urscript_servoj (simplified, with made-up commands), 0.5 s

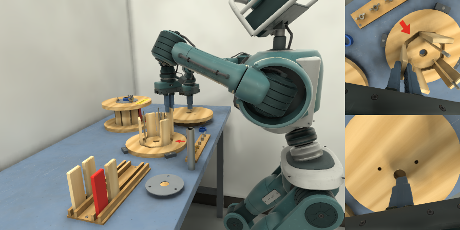R joints 98 72 -99 103 -88 88 -121, 433 -382 80, 0 0 -100, -47 -88 0, 0. L joints 114 -4 -108 75 -61 78 31, 444 -87 146, 1 0 -100, 65 76 0, 9. Torso joints 328. Base. Camera 81 904 424, 32 -91 -28, -95 -32 -5
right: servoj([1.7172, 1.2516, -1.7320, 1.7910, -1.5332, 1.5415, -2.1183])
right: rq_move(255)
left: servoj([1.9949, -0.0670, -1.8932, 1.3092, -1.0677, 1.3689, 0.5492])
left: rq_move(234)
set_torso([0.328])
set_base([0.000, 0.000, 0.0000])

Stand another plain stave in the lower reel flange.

left: servoj([1.9788, -0.0590, -1.9051, 1.3138, -1.0799, 1.3543, 0.5445])
left: rq_move(255)
